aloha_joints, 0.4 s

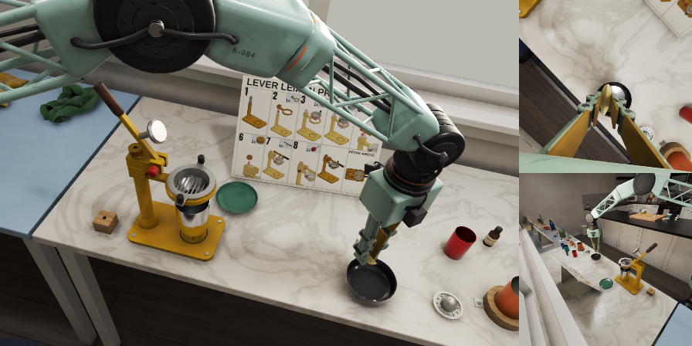R joints 67 68 55 0 58 -108, 433 -945 132, -1 3 -100, 65 -76 -2, 20. Torso joints 255. Base. Camera -138 -768 879, 70 11 -71, 23 -97 8
[1.169, 1.180, 0.968, 0.006, 1.021, -1.879, 0.12, 0.255, 0.000, 0.000, 0.000]

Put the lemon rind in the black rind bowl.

[1.181, 1.280, 0.835, 0.002, 1.030, -1.945, 0.11, 0.255, 0.000, 0.000, 0.000]
